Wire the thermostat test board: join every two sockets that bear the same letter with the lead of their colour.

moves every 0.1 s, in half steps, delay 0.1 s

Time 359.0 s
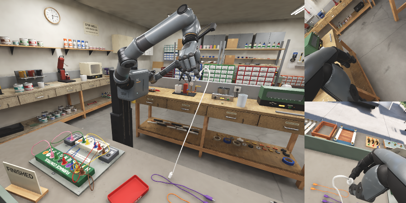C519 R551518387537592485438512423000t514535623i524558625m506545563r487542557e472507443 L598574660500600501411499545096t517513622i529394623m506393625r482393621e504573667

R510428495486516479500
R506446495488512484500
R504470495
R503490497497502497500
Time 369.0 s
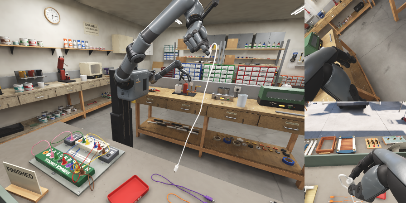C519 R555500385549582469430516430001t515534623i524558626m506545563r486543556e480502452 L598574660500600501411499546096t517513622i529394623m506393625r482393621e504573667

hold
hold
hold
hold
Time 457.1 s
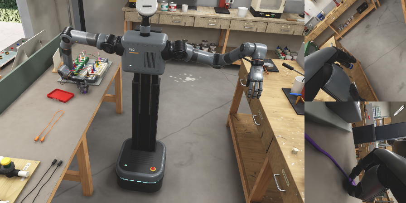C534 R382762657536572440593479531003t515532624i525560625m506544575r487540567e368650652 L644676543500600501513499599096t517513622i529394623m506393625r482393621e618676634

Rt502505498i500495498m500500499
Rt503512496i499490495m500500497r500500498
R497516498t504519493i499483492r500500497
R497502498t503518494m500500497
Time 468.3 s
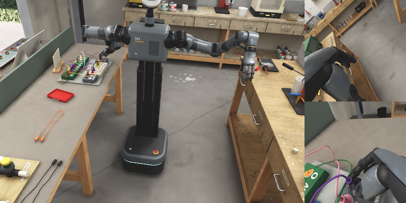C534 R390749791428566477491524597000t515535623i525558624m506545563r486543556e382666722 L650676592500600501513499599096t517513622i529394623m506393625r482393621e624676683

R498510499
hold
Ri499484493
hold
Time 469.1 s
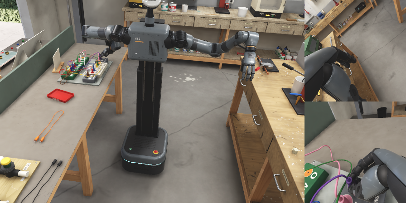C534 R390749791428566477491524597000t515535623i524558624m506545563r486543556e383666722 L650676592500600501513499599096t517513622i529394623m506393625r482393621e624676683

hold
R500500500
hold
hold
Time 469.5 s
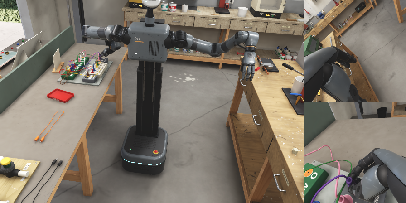C534 R390749791428566477491524597000t515535623i525558624m506545563r486543556e382666722 L650676592500600501513499599096t517513622i529394623m506393625r482393621e624676683

hold
Rt503513496i499489496
R498506499t501504499i500497499
R497508498t500499500i500501500
Rt500499500i500501500
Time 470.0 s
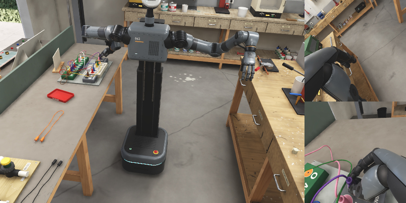C534 R390749791428566477491524597001t515535623i525559625m506545563r486543556e383666722 L650676592500600501513499599096t517513622i529394623m506393625r482393621e624676683

Rt500498500i500502500
R498504499t500498500i500502500
Rt500498500
hold
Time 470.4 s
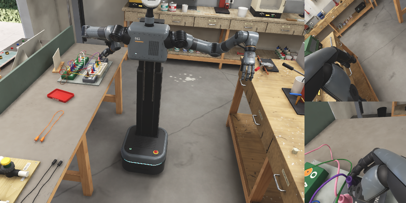C534 R390750791428566477491524597005t515532623i525562625m506545563r486543556e383667722 L650676592501600501513499599096t517513622i529394623m506393625r482393621e624676683

Rt501498500m500499503r500499503
Rm500499507r500499505
R499498502m500499507r500499505
R499490502t501499500m500500505r500499505
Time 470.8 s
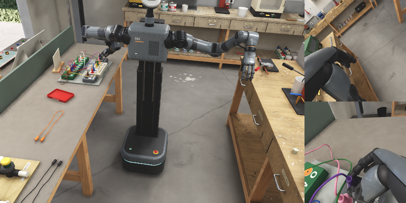C534 R390750791428566477491524597006t515530623i525562625m506544568r487542560e383667722 L650676592500600501513499599096t517513622i529394623m506393625r482393621e624676683

R498482499504500501500i500501500m500500504r500499505
R498478499m500500503r500499504
R498480499504500501500m500500503
R499480502504500501500r500500501
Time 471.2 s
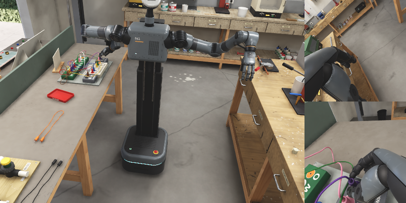C534 R389746791428566478491522597007t516530623i525563625m506544573r487540565e382665721 L650676592501600501513499599096t517513622i529394623m506393625r482393621e624676683

R500482500504500501500r500500501
hold
R498496499
hold
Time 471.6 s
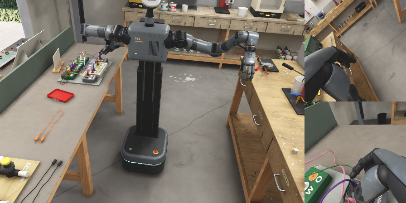C534 R389743791428566480491520598007t516530623i525563625m506544574r487540566e381663720 L650676592500600501513499599096t517513622i529394623m506393625r482393621e624676683

hold
Rt501502500i500497500
R500502503t501504500i500495500
hold
Rt500503500i499495500
R500502500t500503500i500495500
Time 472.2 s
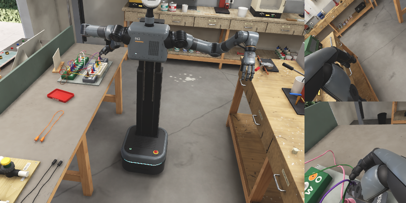C534 R389744791428566480491520598002t517533623i525559625m506544574r487540566e381663720 L650676592500600501513499599096t517513622i529394623m506393625r482393621e624676683

Rt500503500i500495500
R500504500t500503501i500494500
R500508500t500499500
R498512499t500506498i499492497
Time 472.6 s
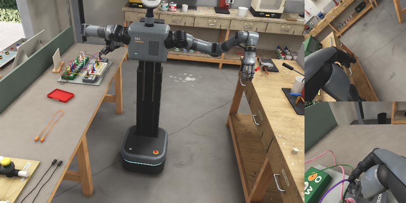C534 R389744791428566480491520598000t517535624i524554626m506544574r487540566e381663721 L650676592500600501513499599096t517513622i529394623m506393625r482393621e624676683

R498514499t501513496i499487495m500500497r500500497
R498518499t501517495i499485493
R498522499m500500497r500500497
R498524499m500500497r500500497
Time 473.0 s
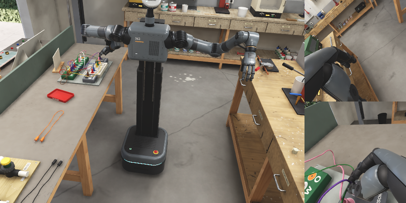C534 R390745791427566480491519598000t518535624i524552625m506544572r487540564e382664721 L650676591500600501513499599096t517513622i529394623m506393625r482393621e624676683

R497524498i499486494m500500497r500500497
R497526498
R497530498498500499500m500500497r500500497
R495534496
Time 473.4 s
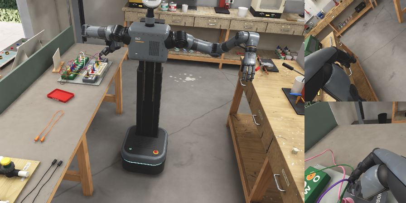C534 R390746792427565480490519598000t519535624i524552625m506544569r487540561e382665722 L650677591500600501513499599096t517513622i529394623m506393625r482393621e624676683

R496538495
R496542495m500500497r500501498
R494506505498500499500
hold
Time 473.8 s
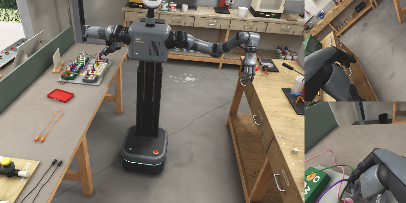C534 R390746792426564480490518598000t519534624i524552625m506544565r487541558e383666722 L651677591500600501513499599096t517513622i529394623m506393625r482393621e624676683

Rm500501498r500501499
hold
hold
hold
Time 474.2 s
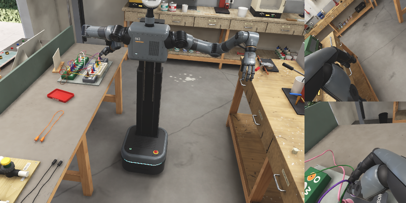C534 R390746792426564480490519598000t518533624i524551625m506545563r487542557e382665722 L650677591500600501513499599096t517513622i529394623m506393625r482393621e624676683

R498502503500500500500
hold
R498504503
hold
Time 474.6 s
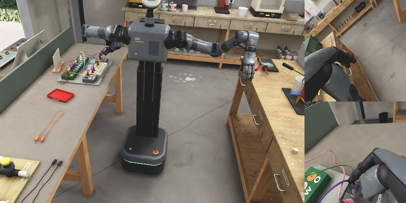C534 R389746792426564479490520597000t517534624i524551625m506545563r487542557e382665722 L650676592500600501513499599096t517513622i529394623m506393625r482393621e624676683

R499500502500500500500
hold
hold
hold
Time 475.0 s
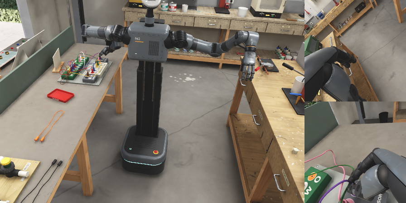C534 R389746792426564479489520597000t517534624i524551625m506545563r487542557e382665722 L650676592500600501513499599096t517513622i529394623m506393625r482393621e624676683

hold
R500500500500500500500
hold
hold
hold
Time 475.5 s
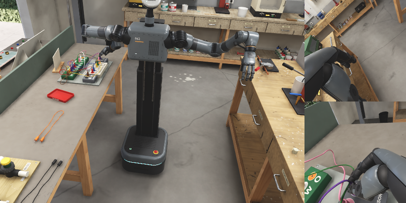C534 R390746792426564479489520597000t516535624i524551625m506545563r487542557e382665722 L650676592500600501513499599096t517513622i529394623m506393625r482393621e624676683

Rt502515496i499488495m500500501
Rt502508498i500496498m500499504r500499503
Rt501498499i501507500m500500506r500498508
Rt500494500i501512500m500498508r500498508
Rt500493500i501513500m500500506r500499506
Rt500494500i501508500m500500506r500500503
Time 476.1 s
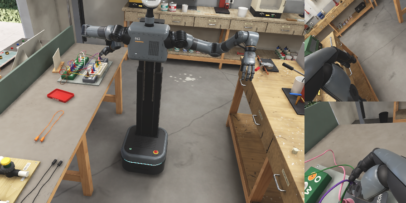C534 R390745792426564479489520597001t517532624i524557625m506544569r487540563e382665722 L650676592500600501513499599096t517513622i529394623m506393625r482393621e624676683

Rt500498500
hold
hold
hold
R505496504
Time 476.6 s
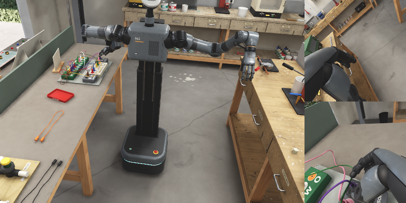C534 R390746792426564479489520597010t517528624i525565625m506544575r487540566e382665722 L650676592500600501513499599096t517513622i529394623m506393625r482393621e624676683

R520480510503502500500
R530456507503506500500
R528426489503518502500
R514418461502530504500
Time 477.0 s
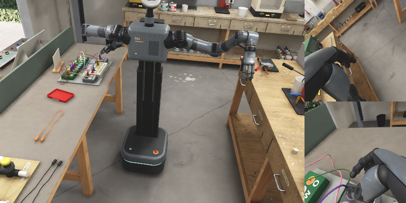C534 R394739793426565483493519598010t517528624i525565625m506544575r487540566e382663723 L650676592501600501513499599096t517513622i529394623m506393625r482393621e624676683

R494444421500542500500
R478476389496544492500
R468494372491534478500
R468500376490526467500
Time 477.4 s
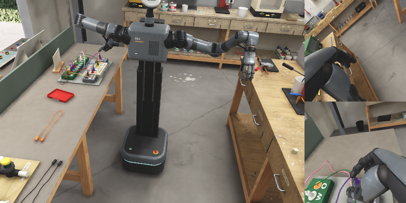C534 R392729776426567504522518596010t517528624i525565625m506544575r487540566e377641706 L650676592501600501513499599096t517513622i529394623m506393625r482393621e624676683

R472498394493532460500
R476498412493542455500
R479498424488550459500
R479500434483554462500
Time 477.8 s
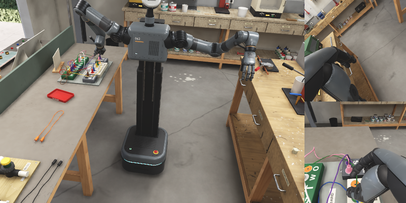C534 R387729755452586517551512585010t517528624i525565625m506544575r487540566e387612684 L650676592501600501513499599096t517513622i529394623m506393625r482393621e624676683

R476502442481556466500
R477502448478556469500
R478502449477556470500
R478500449475558474500
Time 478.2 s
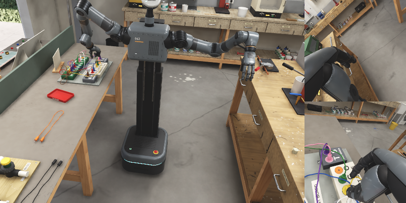C534 R385729744482597519583505555010t517528624i525565625m506544575r487540566e391609673 L649676592501600501513499599096t517513622i529394623m506393625r482393621e624676683

R479500444472558477500
R478502439467556480500
R477504430461554489500
R477504420456552495500
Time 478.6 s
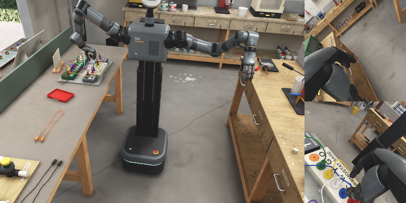C534 R382729731502600501599498516010t517528624i525565625m506544575r487540566e388612678 L650676592500600501513499599096t517513622i529394623m506393625r482393621e624676683

R477504410452548501500
R476504402451546506500e493508520
R476504392451546509500e495506514
R472510384454542511500
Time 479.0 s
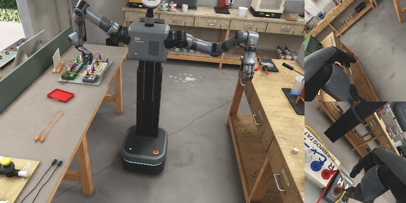C534 R377729710496595469598498481010t517528624i525565625m506544575r487540566e386613683 L650676592500600501513499599096t517513622i529394623m506393625r482393621e624676683

R471524378461532509500
R473536385466522505500
R477536408465518497500
R482530434464516491500
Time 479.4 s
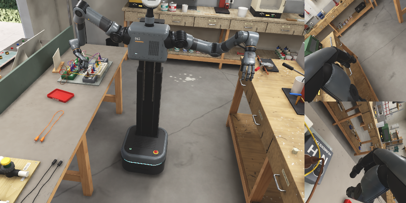C534 R371734685484583447592493461010t517528624i525565625m506544575r487540566e385615687 L650676592500600501513499599096t517513622i529394623m506393625r482393621e624676683

R487522458467512490500
R492516474478508493500
R497508488490504497500
R499502494496502499500
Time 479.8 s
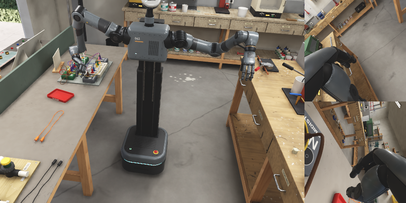C534 R369738676484572433588479457010t517528624i525565625m506544575r487540566e379625692 L649676592501600501513499599096t517513622i529394623m506393625r482393621e624676683

hold
hold
B501500500
B505500500
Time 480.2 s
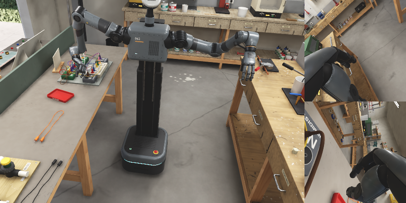C534 R369738675484571432587478456010t517528624i525565625m506544575r487540566e379626693 L650676592500600501513499599096t517513622i529394623m506393625r482393621e624676683

B511500500
B519500500
B527500500
R499500494 B534500500
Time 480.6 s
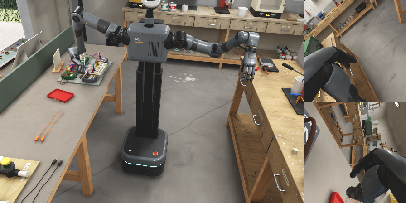C534 R368738670484571432587478456010t517528624i525565625m506544575r487540566e378626688 L649676587500600500513500599096t517513622i529394623m506393625r482393621e624676678

B540500501
B546500501
B552500501
B557500500
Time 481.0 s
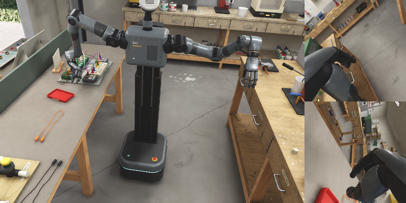C534 R366738652484571432587478457010t517528624i525565625m506544575r487540566e376626671 L647676569500600500513500599096t517513622i529394623m506393625r482393621e622676662

B561500501
B565500501
B568500501
B570500500
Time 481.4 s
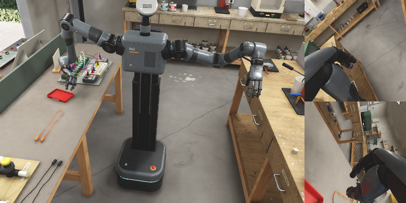C534 R362738625484571432587478457010t517528624i525565625m506544575r487540566e373626645 L643676542500600501512499599096t517513622i529394623m506393625r482393621e618676636

B572500500
B573500501
B573500501
B572500501
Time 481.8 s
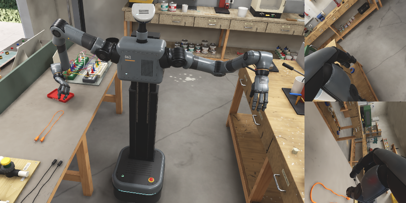C534 R358738594484571432588478457010t517528624i525565625m506544575r487540566e369626615 L639676511500600501512499599096t517513622i529394623m506393625r482393621e614676606

B570500501
B568500501
B566500501
B562500500
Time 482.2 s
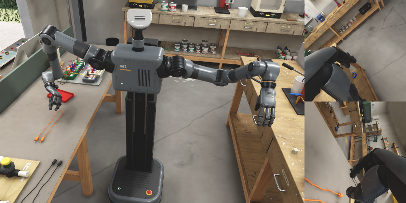C534 R355738563484571432588478457010t517528624i525565625m506544575r487540566e365626584 L636676482501600501512499599096t517513622i529394623m506393625r482393621e610676576

B557500500
B552500500
B547500500
B541500500
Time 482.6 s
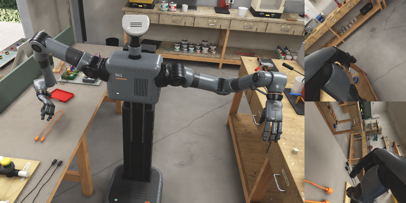C534 R352738539484572432588478457010t517528624i525565625m506544575r487540566e362626559 L633676457501600501512499599096t517513622i529394623m506393625r482393621e607676551

B534500501
B527500501
B520500500
B513500500
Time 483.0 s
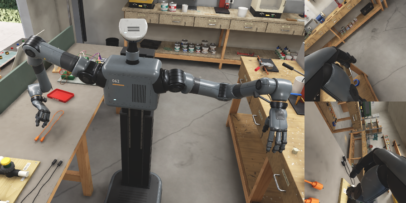C534 R350738525484572432588478457010t517528624i525565625m506544575r487540566e360626544 L631676444501600501512499599096t517513622i529394623m506393625r482393621e605676536

hold
hold
hold
L500500503
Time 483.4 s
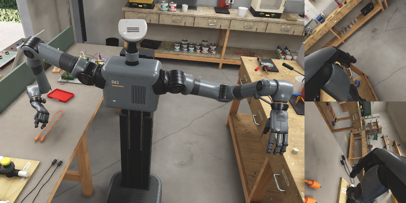C534 R350738523484571432588478457010t517528624i525565625m506544575r487540566e360626540 L631676442501600501512499599096t517513622i529394623m506393625r482393621e605676533

hold
hold
hold
hold
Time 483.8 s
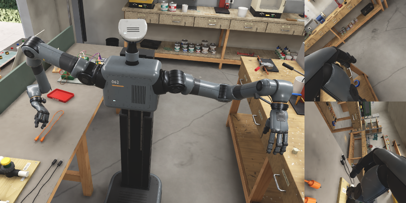C534 R350738523484572432588478457010t517528624i525565625m506544575r487540566e360626540 L631676442500600501512499599096t517513622i529394623m506393625r482393621e605676533

hold
R500528500
R498556496500502500500
R496568495502502501500
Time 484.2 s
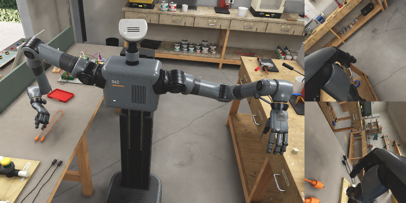C534 R350742523484571432588478457010t517528624i525565625m506544575r487540566e359628541 L631676442500600501512499599096t517513622i529394623m506393625r482393621e605676533

R497564498
R500540500
hold
hold
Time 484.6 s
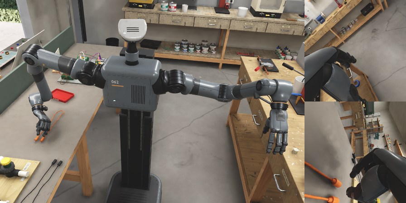C534 R349753523484572432587479456010t517528624i525565625m506544575r487540566e356638544 L631676442501600501512499599096t517513622i529394623m506393625r482393621e605676533

hold
R500500500500502500500
R499506502500504500500
R500510500500504500500
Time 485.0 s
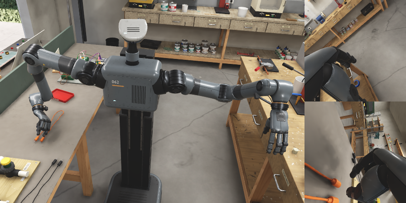C534 R349753522483572432587479455010t517528624i525565625m506544575r487540566e356638544 L631676442500600501512499599096t517513622i529394623m506393625r482393621e605676533

R502510501500506500500
R503508500500506500500
R503510500500506500500
R501510498500506500500
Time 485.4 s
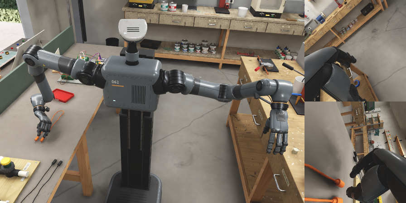C534 R350755523480572433585479452010t517528624i525565625m506544575r487540566e356639545 L631676442500600501512499599096t517513622i529394623m506393625r482393621e605676533

R501510498500506500500
R503510500500506500500
R500512500
R500512500
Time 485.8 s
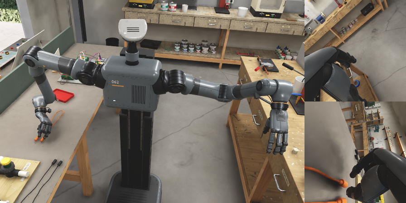C534 R350757522477572434583479448010t517528624i525565625m506544575r487540566e355641545 L631676442501600501512499599096t517513622i529394623m506393625r482393621e605676533

R500510500
R500510500
R500512500
R500512500
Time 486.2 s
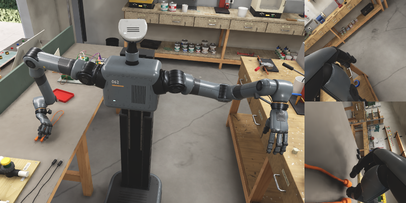C534 R350759522477572434583479448010t517528624i525565625m506544575r487540566e355643546 L631676442500600501512499599096t517513622i529394623m506393625r482393621e605676533

R500512500
R500512500
R500500500
Rt502500500
